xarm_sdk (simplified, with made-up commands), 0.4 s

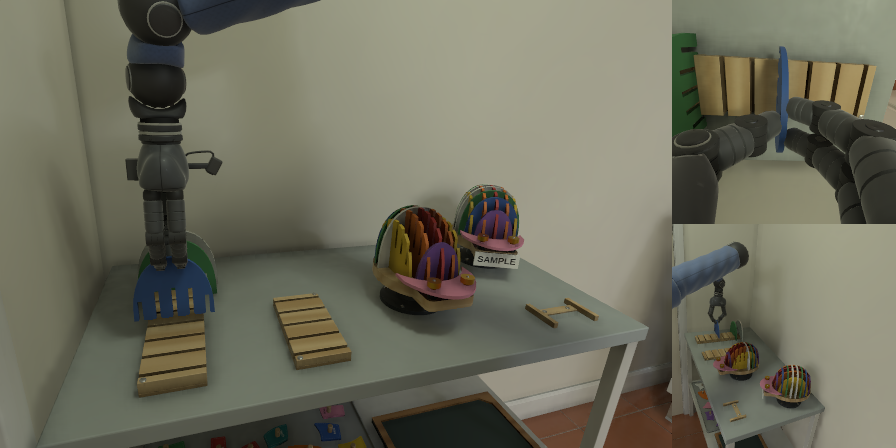R 852 149 949, -4 3 -100, -86 50 5, 0, tips 0 -12 176, 15 10 178, -15 10 178. Camera 266 432 1216, 62 -72 -32, -75 -66 5
arm.set_servo_cartesian([851.5, 149.2, 949.2, 177.3, 0.2, -120.1])
arm.set_gripper_position(0)
arm.move_thumb(0.0, -12.3, 176.0)
arm.move_index(15.2, 10.2, 177.6)
arm.move_middle(-15.2, 9.9, 178.0)

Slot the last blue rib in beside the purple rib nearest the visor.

arm.set_servo_cartesian([839.7, 132.1, 982.2, 177.3, 0.1, -120.1])
arm.move_thumb(0.0, 9.3, 164.7)
arm.move_index(15.2, -5.9, 170.0)
arm.move_middle(-15.2, -8.3, 169.7)
